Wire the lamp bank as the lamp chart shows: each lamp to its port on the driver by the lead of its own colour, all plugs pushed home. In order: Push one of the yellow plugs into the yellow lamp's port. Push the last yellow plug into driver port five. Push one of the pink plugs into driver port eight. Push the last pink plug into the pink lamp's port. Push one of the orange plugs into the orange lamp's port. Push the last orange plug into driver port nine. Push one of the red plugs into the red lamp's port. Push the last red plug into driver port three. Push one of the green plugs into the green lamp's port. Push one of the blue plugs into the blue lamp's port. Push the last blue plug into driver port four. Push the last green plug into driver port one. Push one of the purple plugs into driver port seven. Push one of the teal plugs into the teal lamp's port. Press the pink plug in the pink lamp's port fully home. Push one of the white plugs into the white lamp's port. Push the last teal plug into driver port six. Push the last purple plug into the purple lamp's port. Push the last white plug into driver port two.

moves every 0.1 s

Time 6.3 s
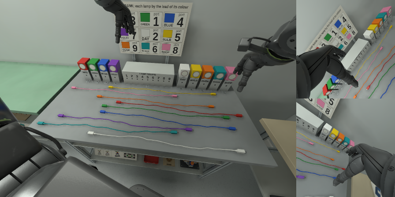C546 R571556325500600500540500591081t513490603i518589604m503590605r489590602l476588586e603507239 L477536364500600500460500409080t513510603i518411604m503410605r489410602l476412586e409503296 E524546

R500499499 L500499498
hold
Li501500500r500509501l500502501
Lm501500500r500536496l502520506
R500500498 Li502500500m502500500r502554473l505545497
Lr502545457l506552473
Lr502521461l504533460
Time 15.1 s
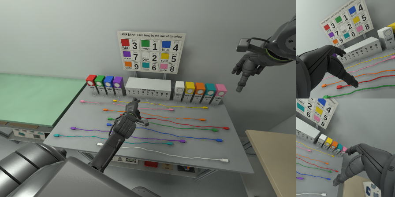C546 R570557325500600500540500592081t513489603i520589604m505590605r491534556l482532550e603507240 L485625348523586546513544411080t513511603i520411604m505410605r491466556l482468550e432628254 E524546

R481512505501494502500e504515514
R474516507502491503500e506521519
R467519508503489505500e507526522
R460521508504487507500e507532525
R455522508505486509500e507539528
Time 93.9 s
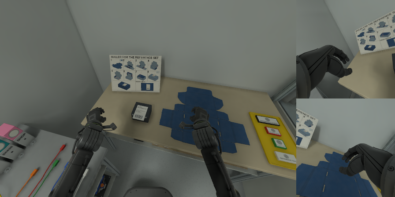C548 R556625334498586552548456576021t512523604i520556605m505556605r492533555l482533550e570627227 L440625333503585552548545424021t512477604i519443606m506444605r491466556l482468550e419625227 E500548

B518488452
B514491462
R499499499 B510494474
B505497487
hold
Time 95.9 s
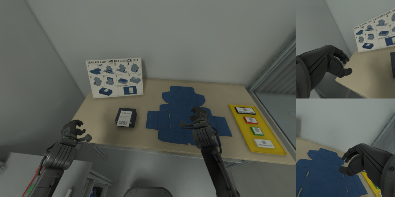C548 R556625335498585552548455576021t512523604i520556605m505556605r492533555l482533550e570627228 L415628316502587549561538430021t512477604i519443606m506444605r491466556l482468550e409614206 E500548

L442506457496489497500e491465454
L441505457496489497500e494464457
L441506456497489496500e497464460
L442506456497489496500e501466463
L443506454497488496500e512475467
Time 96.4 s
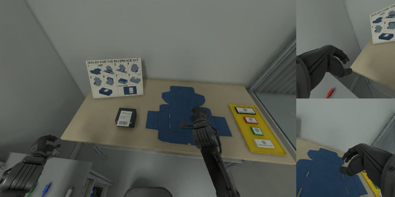C548 R556625335498585552548455576021t512523604i520556605m505556605r492533555l482533550e570627228 L391631298500590544573530438021t512477604i519443606m506444605r491466556l482468550e406599188 E500548

L445506453496488496500e522486472
L446506450496487496500e530495477
L448506448496487496500e531500481
L450507446496487496500e531503486
L452507445496487495500e528506490
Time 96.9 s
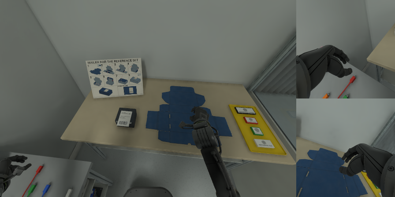C548 R556625335498585552548455576021t512523604i520556605m505556605r492533555l482533550e570627228 L369633278499592539584522450021t512477604i519443606m506444605r491466556l482468550e416595179 E500548

L455507444496487495500e526507493
L457508442496487495500e517499492
L460508440496487495500e513496492
L461508439495486495500e510497494
L463508438495486495500e510503498
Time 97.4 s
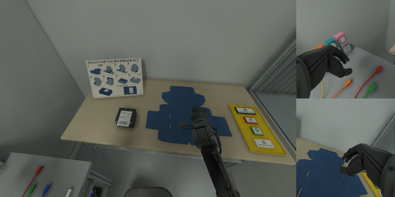C548 R556625335498585552548455576021t512523604i520556605m505556605r492533555l482533550e570627228 L351637254500594534593513466021t512477604i519443606m506444605r491466556l482468550e423595175 E500548

L464508438495486495500e508508503
L465508438495486495500e504508504
L465508439496487495500e500509506
L467512442496487495500e496509508
L471517448496488495500e492507508
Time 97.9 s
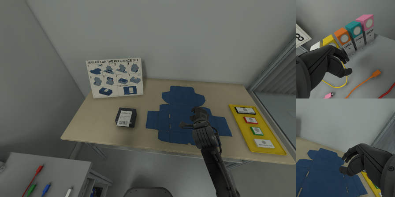C548 R556625335498585552548455576021t512523604i520556605m505556605r492533555l482533550e570627228 L336640229501596529598504483021t512477604i519443606m506444605r491466556l482468550e424597177 E500548

L479521462
L488522478497495498500
L495518491
L499513497
hold
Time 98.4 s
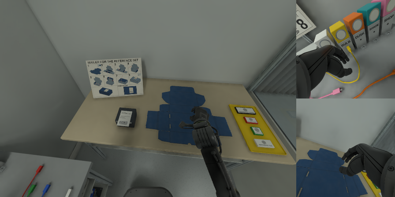C548 R556625335498585552548455576021t512523604i520556605m505556605r492533555l482533550e570627228 L330648218503597526600500491021t512477604i519443606m506444605r491466556l482468550e422599179 E500548

hold
hold
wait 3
L501500501
L502499502
hold
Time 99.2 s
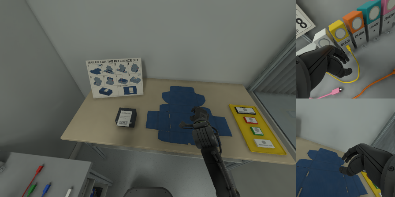C548 R556625335498585552548455576021t512523604i520556605m505556605r492533555l482533550e570627228 L330649219503597526600500491021t512477604i519443606m506444605r491466556l482468550e422599179 E500548

hold
hold
hold
L504489505501501501500
L508479513501503501500
L518476530502506503500
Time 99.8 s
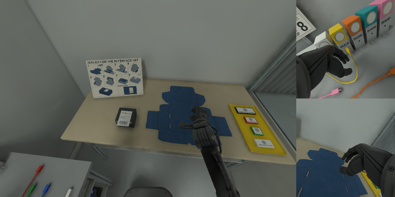C548 R556625335498585552548455576021t512523604i520556605m505556605r492533555l482533550e570627228 L332645221502596526599501489021t512477604i519443606m506444605r491466556l482468550e423599179 E500548

L526481545503509504500
L533487556504512505500
L536489561505513505500
L537490563505514505500
L537490563505514505500
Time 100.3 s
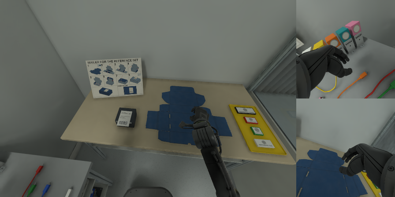C548 R556625335498585552548455576021t512523604i520556605m505556605r492533555l482533550e570627228 L345639244500595531596509473021t512477604i519443606m506444605r491466556l482468550e428603180 E500548

L538490562505513505500
L539491561505513505500
L541491560505513505500
L542491559504513505500
L544491557504513505500
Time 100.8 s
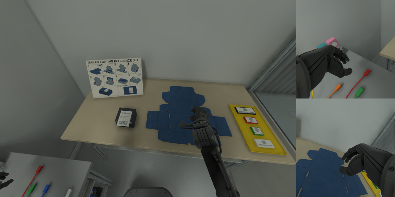C548 R556625335498585552548455576021t512523604i520556605m505556605r492533555l482533550e570627228 L361636269499593536588518457021t512477604i519443606m506444605r491466556l482468550e431610187 E500548

L546491555505513505500e505513516
L549491553505513505500e497505508
L550491551504512505500e487498503
L552491549504512505500e479496502
L554492547504512504500e475496505
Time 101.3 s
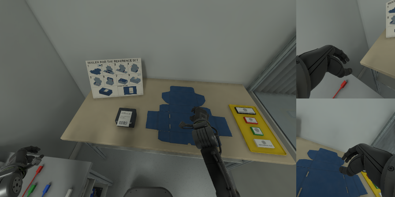C548 R556625335498585552548455576021t512523604i520556605m505556605r492533555l482533550e570627228 L381632291498591541578527444021t512477604i519443606m506444605r491466556l482468550e429613191 E500548

L556493545504512504500e480502511
L558493543504511504500e492511520
L558492543504511504500e501517527
L559492542504511504500e501519531
L559492542504511504500e500518534
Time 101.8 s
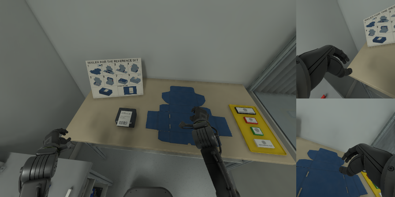C548 R556625335498586552548455576021t512523604i520556605m505556605r492533555l482533550e569627228 L405629309499589546567535434021t512477604i519443606m506444605r491466556l482468550e426618199 E500548

L559493541504511504500e504519537
L559493541503511504500e508518540
L559493541503511503500e502516543
L558493541503511504500e502514545
L555493539503511504500e505512544
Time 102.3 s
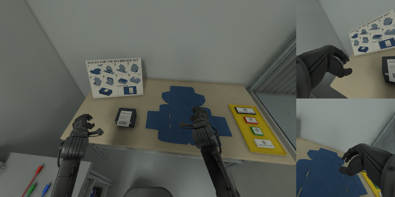C548 R556625335498586552548455576021t512523604i520556605m505556605r492533555l482533550e569627228 L429626326501586550554542427021t512477604i519443606m506444605r491466556l482468550e428625216 E500548

L546494533503509503500e504509538
L536496525502507502500e503505530
L522498514
L510499506
hold
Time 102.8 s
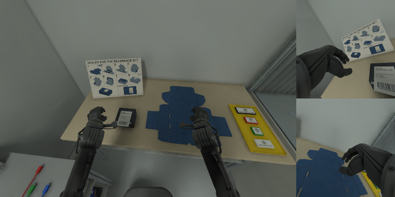C548 R556625334498586552548455576021t512523604i520556605m505556605r492533555l482533550e569627228 L440625335502585552548545424021t512477604i519443606m506444605r491466556l482468550e430628227 E500548

hold
L500500499
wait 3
L499500497
hold
hold
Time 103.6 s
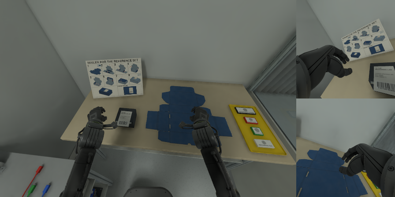C548 R556625335498586552548455576021t512523604i520556605m505556605r492533555l482533550e569627228 L440625335503585552548545424021t512477604i519443606m506444605r491466556l482468550e430628227 E500548

hold
hold
E506500
E525499
E554498
E587497
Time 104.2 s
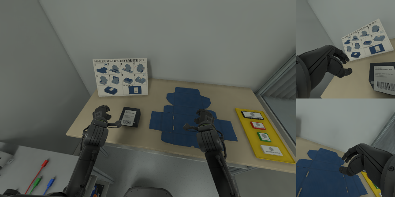C548 R565625329502586552554455571021t512523604i520556605m505556605r492533555l482533550e569627222 L449625339507585551541545420021t512477604i519443606m506444605r491466556l482468550e430628233 E505548

E617496
E640495
E654494
E658494
E651494
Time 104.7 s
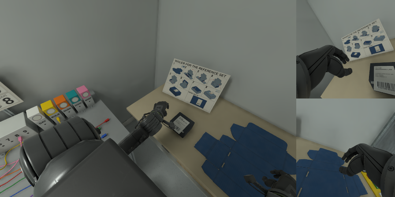C546 R613626260536586537588455518021t512523604i520556605m505556605r492533555l482533550e545628177 L533626344539585534478545413021t512477604i519443606m506444605r491466556l482468550e448628277 E546546

E635495
E611496
E579497
hold
hold
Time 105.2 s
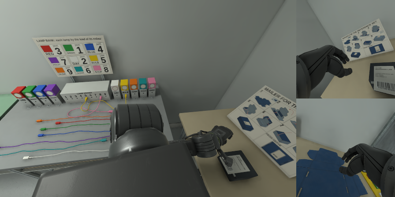C545 R611626194550586512584455468021t512523604i520556605m505556605r492533555l482533550e509628159 L588626307551585508435545438021t512477604i519443606m506444605r491466556l482468550e480629296 E579545

hold
hold
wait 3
E497500
E482501
E455502
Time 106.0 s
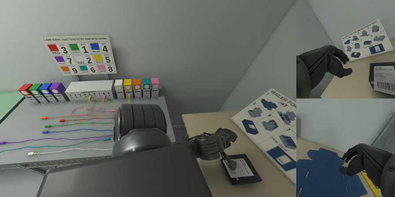C545 R611626193550586512583455468021t512523604i520556605m505556605r492533555l482533550e509628159 L588626307551585507435545439021t512477604i519443606m506444605r491466556l482468550e481629296 E579545

E423503
E392504
E366505
E349506
E342506
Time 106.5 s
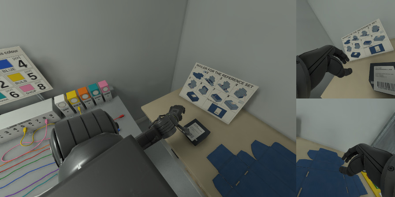C546 R613626260536586537588455517021t512523604i520556605m505556605r492533555l482533550e545628176 L533626344540585534478545413021t512477604i519443606m506444605r491466556l482468550e448628277 E547546

E346506
E359505
E381504
E411503
E446502
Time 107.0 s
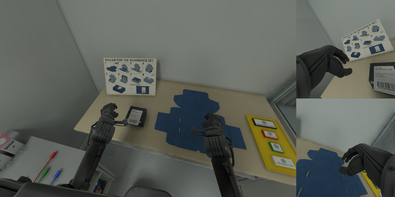C548 R565625329503586552555455571021t512523604i520556605m505556605r492533555l482533550e569627221 L450625339507585551541545420021t512477604i519443606m506444605r491466556l482468550e430628233 E505548

hold
hold
hold
hold
hold
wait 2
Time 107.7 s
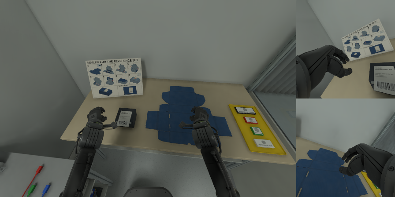C548 R556625335498586552548455576021t512523604i520556605m505556605r492533555l482533550e569627228 L440625334503585552548545424021t512477604i519443606m506444605r491466556l482468550e430628227 E500548

B493502502
B481505505
B467509508
B455512511
B446515513
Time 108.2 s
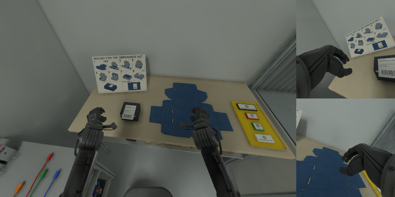C548 R556625333498586552548455576021t512523604i520556605m505556605r492533555l482533550e570627228 L440625333503585552548545424021t512477604i519443606m506444605r491466556l482468550e430627228 E500548

B442516515
B443515514
B448514513
B457512511
B469508508
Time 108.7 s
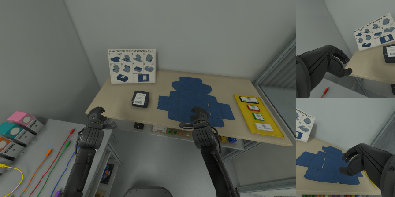C548 R556625335498585552548455575021t512523604i520556605m505556605r492533555l482533550e570627231 L440625335503585552548545424021t512477604i519443606m506444605r491466556l482468550e431628230 E500548

B484504504
hold
hold
hold
hold
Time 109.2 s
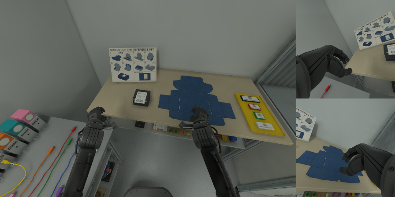C548 R556625334498586552548456576021t512523604i520556605m505556605r492533555l482533550e569627227 L440626334503586552548544424021t512477604i519443606m506444605r491466556l482468550e429628226 E500548

hold
hold
hold
hold
L489502492499498499500
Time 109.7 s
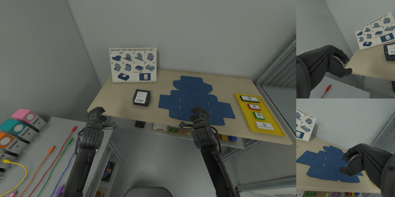C548 R556625335498586552548455576021t512523604i520556605m505556605r492533555l482533550e569627228 L440625334503585552548545424021t512477604i519443606m506444605r491466556l482468550e430628227 E500548

L477503482498495498500
L461505471497492497500
L451506464497490496500
L445508461496489495500
L443509460496488495500e480481458
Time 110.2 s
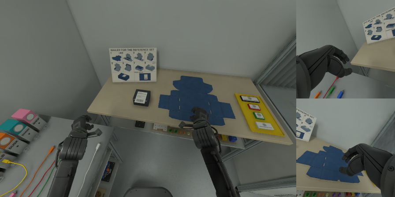C548 R556625335498585552548455576021t512523604i520556605m505556605r492533555l482533550e570627228 L423628322502588548559538429021t512477604i519443606m506444605r491466556l482468550e425624215 E500548

L442509459496488495500
L442509458496488495500
L443508457495487495500
L444508456495487495500
L445508455495487495500
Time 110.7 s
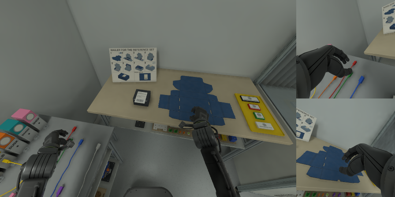C548 R556625335498585552548455576021t512523604i520556605m505556605r492533555l482533550e570627228 L399632305501590543573529438021t512477604i519443606m506444605r491466556l482468550e418614198 E500548

L446509454495487495500e494472465
L447509452495487495500e496471467
L449509450495487495500e498471468
L451510448495487495500
L452510447495486495500e512483476
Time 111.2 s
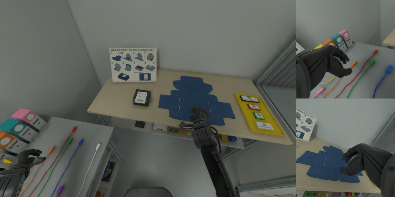C548 R556625335498585552548455576021t512523604i520556605m505556605r492533555l482533550e570627228 L378636285502593537585518450021t512477604i519443606m506444605r491466556l482468550e416603185 E500548

L454509445495486495500e521493483
L456510444495486495500e520493485
L459510443495487495500e517494487
L460510442495487495500e513493489
L460510441495486495500
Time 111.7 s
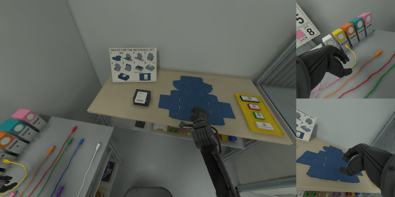C548 R556625335498585552548455576021t512523604i520556605m505556605r492533555l482533550e570627228 L360640262503595531594508466021t512477604i519443606m506444605r491466556l482468550e423598178 E500548

L460511441495486495500
L463514445495487495500
L467518452495489496500e500500500
L477521466496492497500e503509505
L487522480
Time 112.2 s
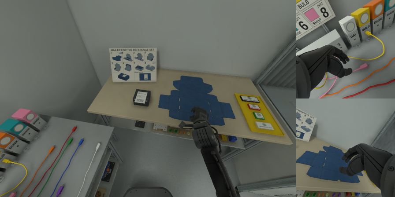C548 R556625335498585552548455576021t512523604i520556605m505556605r492533555l482533550e570627228 L347647242505596526598500481021t512477604i519443606m506444605r491466556l482468550e423596176 E500548

L496518492
L499512498
L501507500
L501503500
hold
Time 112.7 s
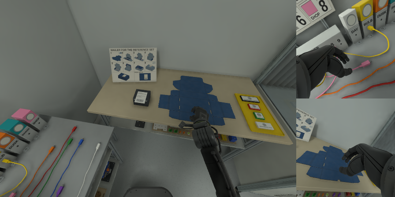C548 R556625335498585552548455576021t512523604i520556605m505556605r492533555l482533550e570627228 L346652241505597525598500482021t512477604i519443606m506444605r491466556l482468550e424598178 E500548

hold
hold
hold
L501499501
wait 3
L503505511500501500500
L505511521500503500500
L507519531501505500500
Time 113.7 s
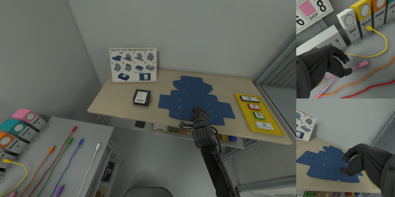C548 R556625335498585552548455576021t512523604i520556605m505556605r492533555l482533550e570627229 L347653244505597525598500481021t512477604i519443606m506444605r491466556l482468550e424600179 E500548

L508524534500506500500
L507525527500505500500
L505522517
L502514507
L501507502
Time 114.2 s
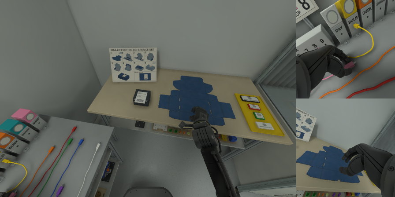C548 R556625335498585552548455576021t512523604i520556605m505556605r492533555l482533550e570627228 L349662253506597525597500475021t512477604i519443606m506444605r491466556l482468550e422606185 E500548

hold
hold
Lm499500501
Lt500496501i501506500m499504501
hold
Lt500495500i500506500m500505500
